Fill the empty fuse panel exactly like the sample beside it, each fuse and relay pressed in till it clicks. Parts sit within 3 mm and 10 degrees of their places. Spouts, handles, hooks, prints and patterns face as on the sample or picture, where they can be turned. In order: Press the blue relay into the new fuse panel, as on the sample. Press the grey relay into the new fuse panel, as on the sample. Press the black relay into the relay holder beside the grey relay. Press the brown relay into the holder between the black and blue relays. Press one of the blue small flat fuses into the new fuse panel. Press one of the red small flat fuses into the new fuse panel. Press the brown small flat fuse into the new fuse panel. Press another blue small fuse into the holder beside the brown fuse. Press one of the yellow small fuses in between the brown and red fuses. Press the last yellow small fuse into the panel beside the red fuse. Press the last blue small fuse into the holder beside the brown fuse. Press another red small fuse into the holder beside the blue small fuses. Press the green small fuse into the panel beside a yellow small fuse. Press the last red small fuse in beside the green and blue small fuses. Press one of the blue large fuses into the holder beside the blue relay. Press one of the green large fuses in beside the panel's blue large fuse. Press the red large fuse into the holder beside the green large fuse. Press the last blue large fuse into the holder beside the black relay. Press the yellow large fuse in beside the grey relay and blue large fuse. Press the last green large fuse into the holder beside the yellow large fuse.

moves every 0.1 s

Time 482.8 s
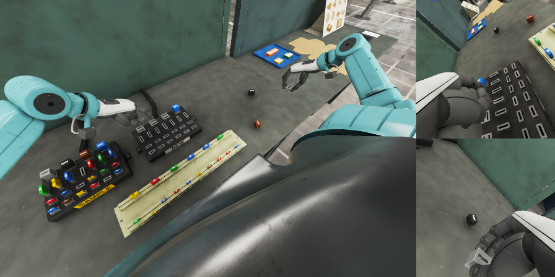C557 R594604388499600502428497569019t515529625i524562626m506562625e610566302 L439594320500600500447500415000t533422595i529390621m506460564e395561238

hold
Rt501520494i498489496m500492497
R499499500
hold
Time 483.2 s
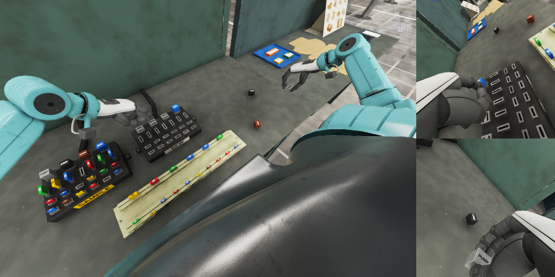C557 R593604388499600502428498569019t515529625i523562626m506563626e610566302 L439594320500600500447500415000t533422595i529390621m506460564e395561238

hold
R489500497 L491502499501501499500
R477500493 L479505497502503499500
R463500489500501500500 L465508495503504498500
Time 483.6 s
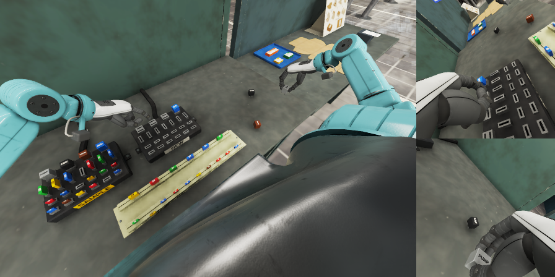C557 R589605386499600502428498569019t514529625i523562626m506563626e610568301 L435595320501600502445502416000t533422595i529390621m506460564e393562235

R452499486 L455510494504505497500
R447500485500501501500 L450512493504506497500
R446500485500501501500 L450512493504506497500
R447500485500501501500 L454511493503506497500
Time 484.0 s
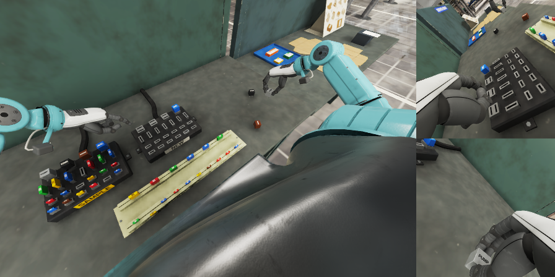C557 R567605380499600502429497571019t514529624i523562626m506563626e609571298 L415600317506600507439509421000t533422595i529390621m506460564e390565226

R447500485500501501500e499498505 L460509494503505498500
R446500485500501501500 L470507496503504499500
R446501484500502501500 L481504498502503499500
R447500485 L491502499
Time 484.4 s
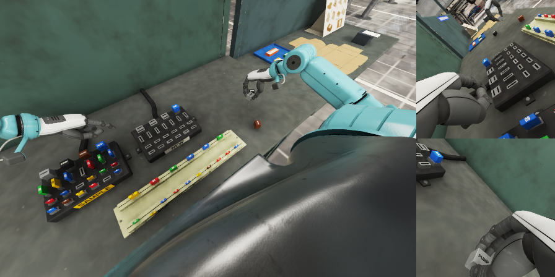C557 R544605373499600503431497572019t514529624i523562626m506563626e608570302 L401603315509599511434514426000t533422595i529390621m506460564e389565225

R447500485
R446500485500501501500
R446501485500502501500e479497529
R447501485e470514526
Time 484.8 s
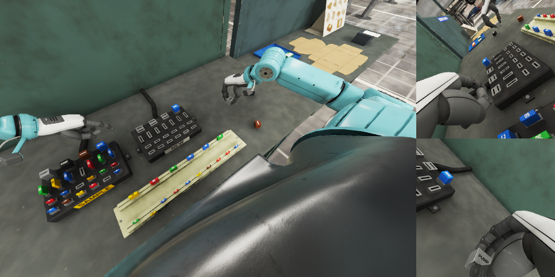C557 R521605367499600503432497573019t514529624i523562626m506563626e602566314 L401603315509599511434514426000t533422595i529390621m506460564e389565225

R447501485500501501500e460529521
R446502484t503520494m499491497
R445500485500501501500
R446500485 L500500500
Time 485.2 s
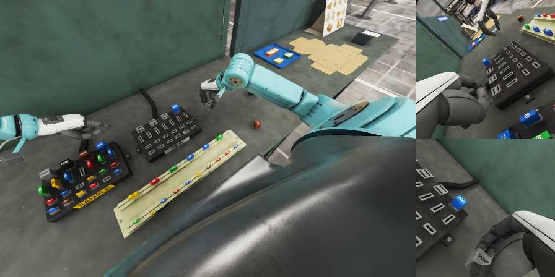C557 R498606360498600503433496574019t515529625i523562626m506563626e582580321 L401603315509599510434514426000t533422595i529390621m506460564e389565225

R446500485500501500500
R446501484500501500500
R446502484500501501500
R447502484500501501500
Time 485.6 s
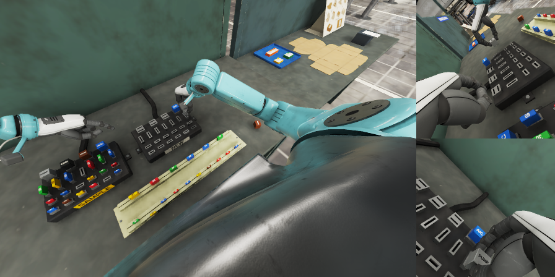C557 R477606354498600503434497575019t515529625i523562626m506563626e558588324 L401603315509599510434514426000t533422595i529390621m506460564e389565225

R447502485500501500500
R447502485501502500500
R447502485
R447503485500501501500
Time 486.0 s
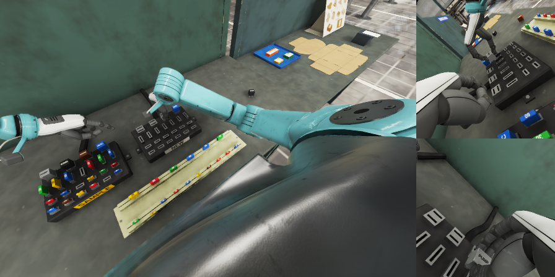C557 R451607346498600503436496577019t515529625i523562626m506563626e535589322 L401603315509599510434514426000t533422595i529390621m506460564e389565225

R447504485500501501500
R451505485
R457506487500501501500
R472509492
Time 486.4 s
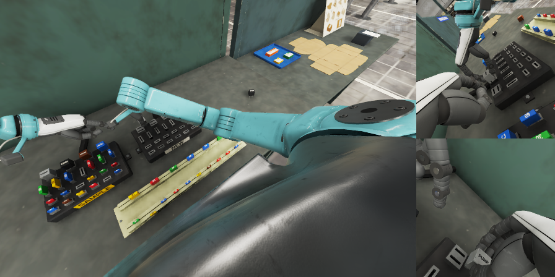C557 R430610340498600503438496578019t515529625i523562626m506563626e516586316 L401603315509599510434514426000t533422595i529390621m506460564e389565225

R486511497
R496508499
R499503500
hold
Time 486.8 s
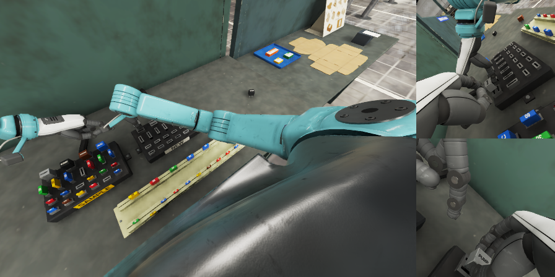C557 R426613339497600503438496578019t515529625i523562626m506563626e513586314 L401603315509599511434514426000t533422595i529390621m506460564e389565225

hold
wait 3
L501500499
hold
L500500500
